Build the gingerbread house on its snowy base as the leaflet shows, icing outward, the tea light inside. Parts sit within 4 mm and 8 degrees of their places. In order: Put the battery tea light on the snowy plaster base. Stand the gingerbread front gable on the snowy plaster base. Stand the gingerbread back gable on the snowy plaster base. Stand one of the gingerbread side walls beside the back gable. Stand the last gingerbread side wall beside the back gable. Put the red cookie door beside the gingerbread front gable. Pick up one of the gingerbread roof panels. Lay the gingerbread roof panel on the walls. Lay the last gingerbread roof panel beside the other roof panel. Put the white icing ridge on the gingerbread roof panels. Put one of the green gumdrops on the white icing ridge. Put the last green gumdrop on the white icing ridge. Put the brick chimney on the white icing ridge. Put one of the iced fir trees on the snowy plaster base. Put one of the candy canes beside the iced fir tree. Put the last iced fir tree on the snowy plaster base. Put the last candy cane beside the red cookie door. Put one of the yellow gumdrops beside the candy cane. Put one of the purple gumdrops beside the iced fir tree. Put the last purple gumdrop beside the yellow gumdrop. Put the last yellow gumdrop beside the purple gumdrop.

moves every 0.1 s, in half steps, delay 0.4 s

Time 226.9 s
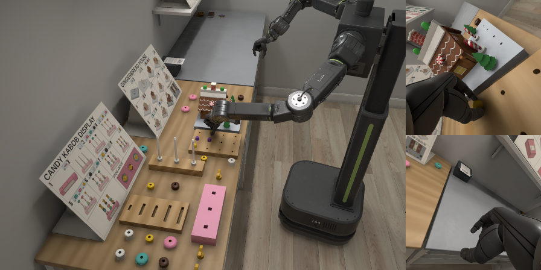C539 R572703679500600500422500563020t513517605i513562606m505536562r492534556l482533550e637638721 L506735553474597498506500400007t513474605i513446606m505464562r491466555l482467550e586677514

L503454501t501492497i502509497r500500498
L505440502t501495499i501506499m500500497r500500498l500500498
L509416507500504500500t500496499i500504499r500500498
L515392514500508500500r500499498l500499499e502468480
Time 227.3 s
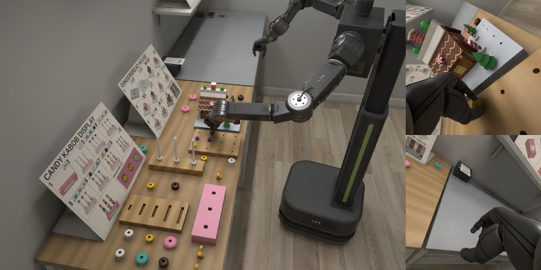C539 R572703678500600500422500563020t513517605i513562606m505536562r492534556l482533550e637638721 L505734553474597498506499400004t513472604i513448605m505463559r491466553l482467547e586677514

L530374532500514500500r500499499e501462478
L549372555500522500500t501494498i501506498
L570396581502530499500t501493498i501507498r500499499
L588428601502538499500t501492498i501508498m500499498l500499499
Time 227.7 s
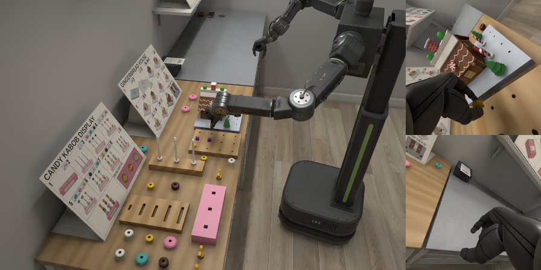C539 R572703678500600500422500563020t513517605i513562606m505536562r492534556l482533550e637638721 L506723553474597498505499400005t513473604i513448605m505463556r492466550l482467545e586673511

L599474614502542499500t501491497i501509497r500499498
L602512619502542499500t501490497i501510497l500499498
L599550616501540497500t502489497i502511497m500500499
L592578606501538497500
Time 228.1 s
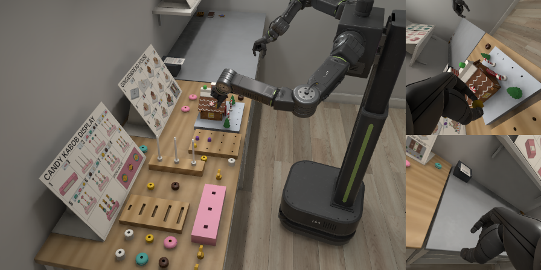C539 R572703678500600500422500563020t513517605i513562606m505536562r492534556l482533550e637638721 L514704563473596501492499400005t513473604i513448605m505463556r492465549l482466545e587666507

L574604587502532499500t501489497
L556614565502526499500
L535604539502516499500
L519582519
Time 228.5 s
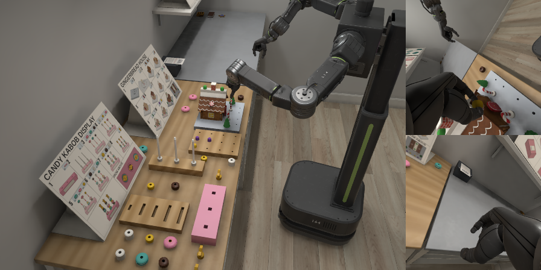C539 R572703678500600500422500563020t513517605i513562606m505536562r492534556l482533550e637638721 L531706583475596507469499405005t513472604i513448605m505462554r492464547l482465543e587669508

L509548507
L505522502t501491497i501509497m500500499
Lt500495498i500505498
Lt500496499i500504499m500500501r500500501l500501501
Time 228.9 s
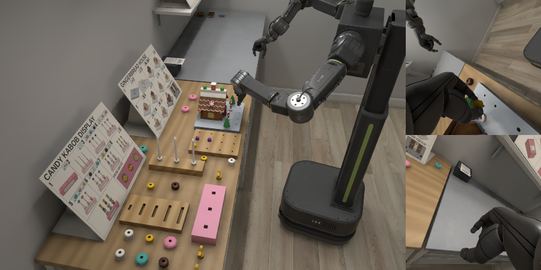C539 R572703678500600500422500563020t513517605i513562606m505536562r492534556l482533550e637638721 L540724593477597512455500410005t513472604i513448605m505462553r492464547l482465543e587678514

L502498499m500500502
Lm500500503r500500502l501501502
L499502498t501496499
L499508498501500497500
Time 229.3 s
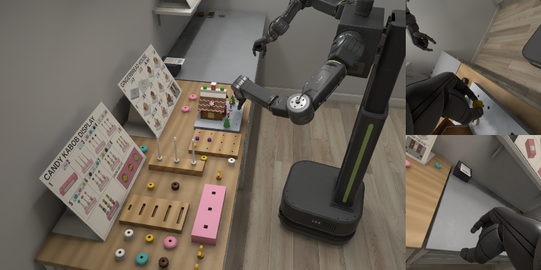C539 R572703678500600500422500563020t513517605i513562606m505536562r492534556l482533550e637638721 L540729594477597512455500411005t513473604i513448605m505462553r492464547l482465543e587681515

L499512498
L499512498501500497500
L502512499
L502510499
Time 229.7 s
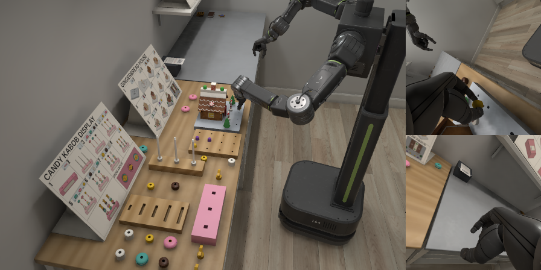C539 R572703678500600500422500563020t513517605i513562606m505536562r492534556l482533550e637638721 L540729594477597512455500411006t513473604i513447606m505463555r492465549l482466545e587681515

L503510501
L503508501
L503510501
L503512501
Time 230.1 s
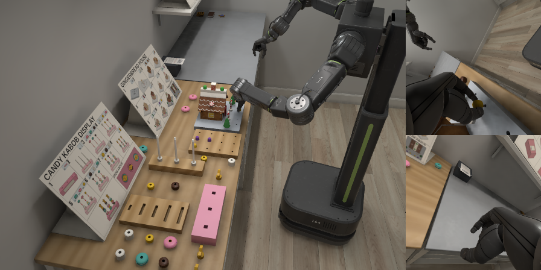C539 R572703678500600500422500563020t513517605i513562606m505536562r492534556l482533550e637638721 L540732593478597513455502411006t513473604i513447606m505463555r492464550l482466545e587682515

L502510499
L502506499
hold
hold
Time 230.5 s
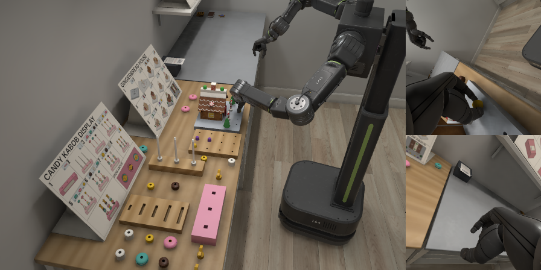C539 R572703678500600500422500563020t513517605i513562606m505536562r492534556l482533550e637638721 L540734593478597513455502411006t513473604i513447606m505463555r492464550l482466545e588683516

hold
Lt500498499i501503499
L502500499t500499500i500501500
Lt500501500i500499500
Lt500502500i499498500
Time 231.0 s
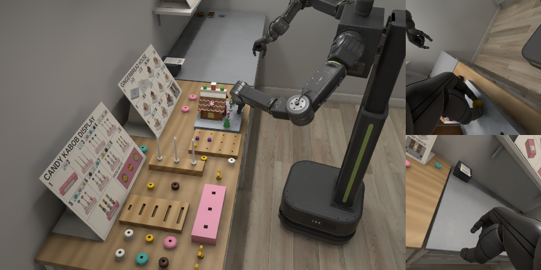C539 R572703678500600500422500563020t513517605i513562606m505536562r492534556l482533550e637638721 L540735593478597513455502411006t513473604i513447606m505463555r492464550l482466545e588683516

Lt500503500i500498500
Lt500504500i500497500
Lt500507501i500496500m500500502r500500502l500500501
Lt500507501i500496500m500501503r500501504l500501502
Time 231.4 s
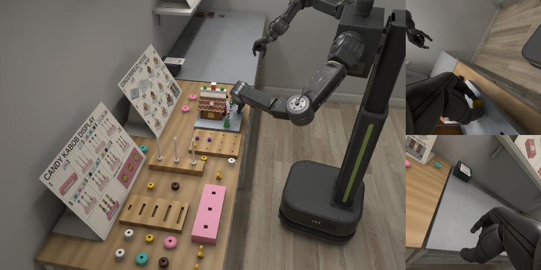C539 R572703678500600500422500563020t513517605i513562606m505536562r492534556l482533550e637638721 L540735593478597513455502411007t513473604i513446606m505463556r492464550l482466545e588683516

Lt500507501m500501503l500502503
L504490499t500506500m500501503r500502503
L506476498t500505500m500501503r500500502l500501502
L508452493t500501500m500500502r500500502
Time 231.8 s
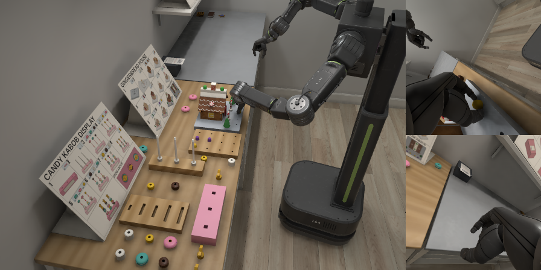C539 R572703678500600500422500563020t513517605i513562606m505536562r492534556l482533550e637638721 L540735593478597513455502411012t513477604i513442606m505463557r492465551l482466546e588683516

L509428489500496500500t500498500i500501500m500500502
L494414464500488500500t500497500m500499501l500499501
L471414429500478500500
L445428396500472500500
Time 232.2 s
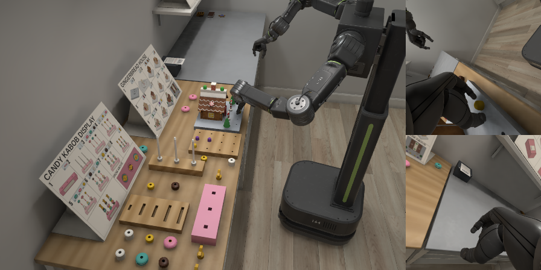C539 R572703678500600500422500563020t513517605i513562606m505536562r492534556l482533550e637638721 L540733593478597512455501411018t512483605i513441606m505464561r492466555l482468549e588683516

L427448375500468500500m500500501
L416468368500466500500
L411480366498464501500
L411492366498464501500
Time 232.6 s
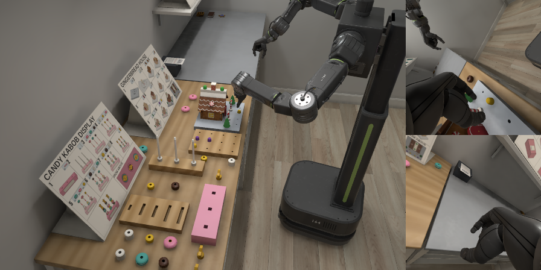C539 R572703679500600500422500563020t513517605i513562606m505536562r492534556l482533550e637638721 L537719585477597511463501407016t513480605i513441606m505463562r492466556l482467550e589675510

L411502366497464503500
L417526381499466503500
L427556400497468503500
L446576434498476501500
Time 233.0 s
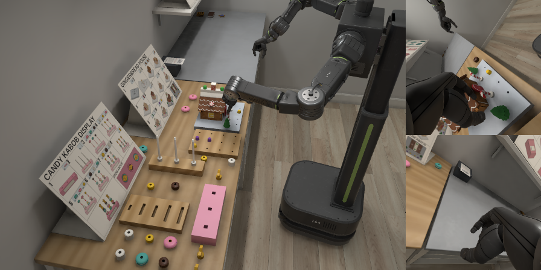C539 R572703678500600500422500563020t513517605i513562606m505536562r492534556l482533550e637638721 L523713563476597506482502402015t513480605i513441606m505464563r492466556l482467550e591667503

L467578465
L483558489
hold
hold
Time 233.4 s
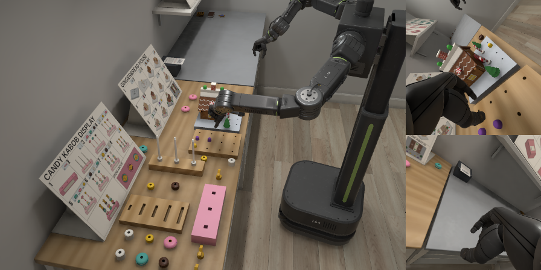C539 R572703678500600500422500563020t513517605i513562606m505536562r492534556l482533550e637638721 L508719543475597501502502400015t513480605i513441606m505464563r492466556l482467550e590668505

hold
hold
L503502503
L501508504498498501500
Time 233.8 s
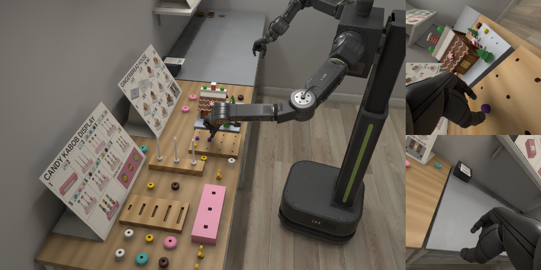C539 R572703678500600500422500563020t513517605i513562606m505536562r492534556l482533550e637638721 L505728540475597500506501400015t513480605i513441606m505464563r492466556l482467550e587673510

L499516504496498501500
L497522503
L496526501
L496526499
L496522501
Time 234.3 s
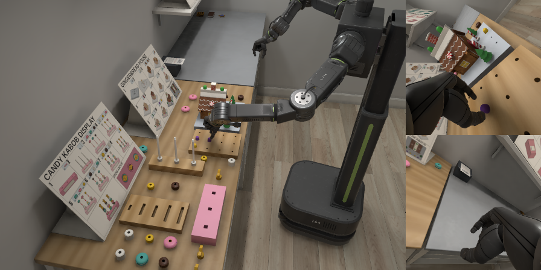C539 R572703678500600500422500563020t513517605i513562606m505536562r492534556l482533550e637638721 L505729540474597499506500400015t513480605i513441606m505464563r492466556l482467550e587673510

L498512501
L501504502
hold
hold
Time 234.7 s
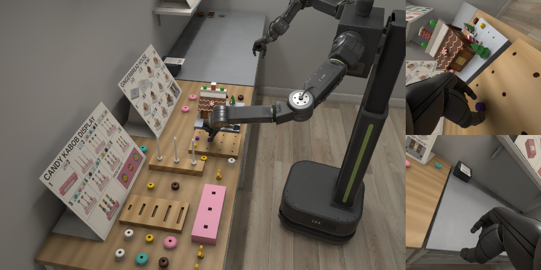C539 R572703678500600500422500563020t513517605i513562606m505536562r492534556l482533550e637638721 L504733540474597498506499400015t513480605i513441606m505464563r492466556l482467550e586675512

hold
Lt500495500i500506500
hold
Lt500495500i500506500
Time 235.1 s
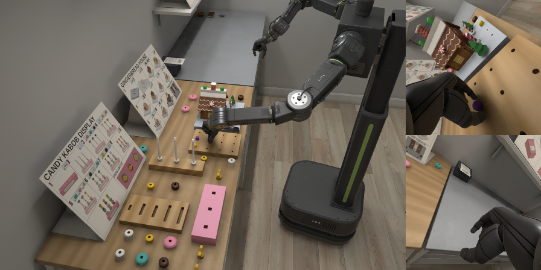C539 R572703678500600500422500563020t513517605i513562606m505536562r492534556l482533550e637638721 L503735540474597498506499400015t513480605i513442606m505464563r492466556l482467550e585676514

Lt500496500i501507500
Lt500496500i501506499
Lt500498499
Lt500494498i501509497m500500498r500500499l500500499
Lt501490496i502513495m500500497r500500497l501500498
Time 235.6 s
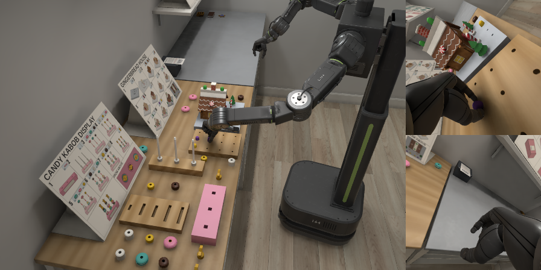C539 R572703679500600500422500563020t513517605i513562606m505536562r492534556l482533550e637638721 L503735540474597498506499400008t513475605i512445606m505464563r492466556l482467550e585676514

L504494499t501489497
L504480499t501489497i502513496m500500497l501500498
L504464501t501490497i501510497r500500498l500500498
L506450504500502500500t501493499i501506499m500500497r500500498l500500498
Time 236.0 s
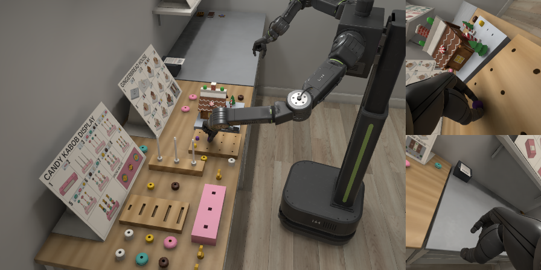C539 R572703678500600500422500563020t513517605i513562606m505536562r492534556l482533550e637638721 L503735540474596498506499400005t513473604i513448606m505463562r492466555l482467549e585676514

L520440516500508500500t501495499i501505499r500500498l500500498
L542428536500520500500m500500498r499499498l500499499
L568424561500530500500
L592426583502542499500t501493498i501507498
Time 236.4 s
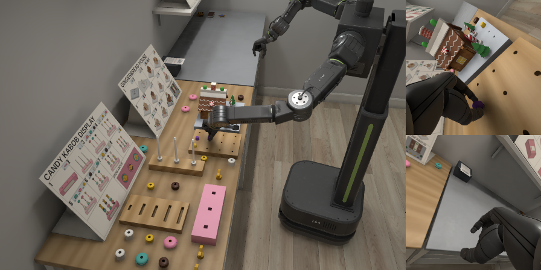C539 R572703678500600500422500563020t513517605i513562606m505536562r492534556l482533550e637638721 L503732540474597497506499400005t512474604i513449605m505463558r492466552l482467547e586675512

L607442596502548499500i501508497m500500499r500499499l500499499
L617466606502554499500t501491497i501509497m500499498r500499498
L610506599502550499500t501490497i501510497l500499498
L593550584502544499500t501488496i502511496m500500498r500499498e507534508
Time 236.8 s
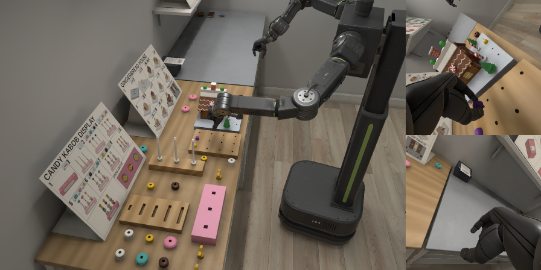C539 R572703678500600500422500563020t513517605i513562606m505536562r492534556l482533550e637638721 L510720547473596500495499400006t513474604i513449606m505463556r491465550l482466545e588670507

L567576559504532499500i502512496m500500498
L540580535
L518560515502508499500t501490497i502510497
Lt501493498i501507498
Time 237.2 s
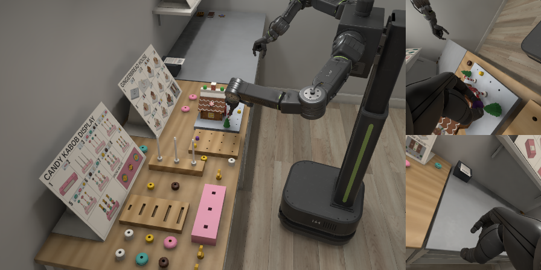C539 R572703678500600500422500563020t513517605i513562606m505536562r492534556l482533550e637638721 L529716564474596508466498406006t513474604i513449606m505462554r491464548l482465544e592665502

L504512501t500495499i500505499m500500501r500501501l500501501
Lm500500502
Li501506498m500501503r500501502l501501502
hold
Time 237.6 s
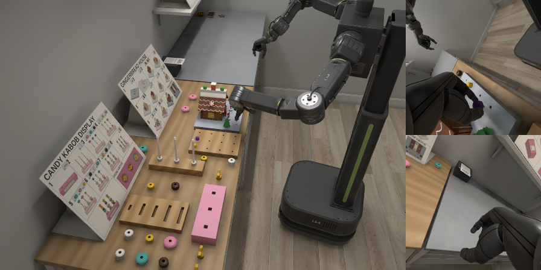C539 R572703678500600500422500563020t513517605i513562606m505536562r492534556l482533550e637638721 L535728570476596512456500410005t513473604i514449606m506462553r492464547l482465543e593672504

L500500500499500498500
L500504500501500497500
L500510500502500495500
L503512501
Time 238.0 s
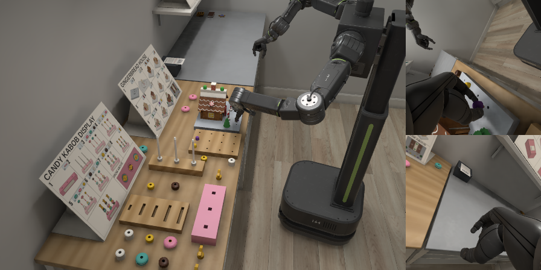C539 R572703678500600500422500563020t513517605i513562606m505536562r492534556l482533550e637638721 L535729570476596512455500410006t513474604i513449606m506463555r492465549l482466544e593673504

L503512501
L503510501
L503508501
L503510501
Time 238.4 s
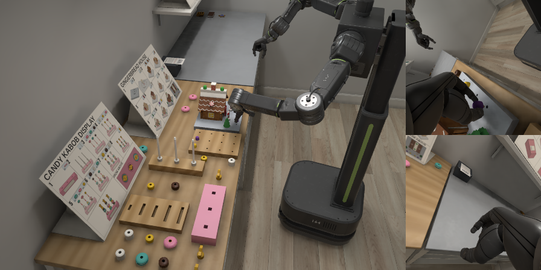C539 R572703678500600500422500563020t513517605i513562606m505536562r492534556l482533550e637638721 L535730570478597513456501410006t513474604i513449605m506463556r492465550l482466545e593674505

L502510499
L502512499
L502510499
hold
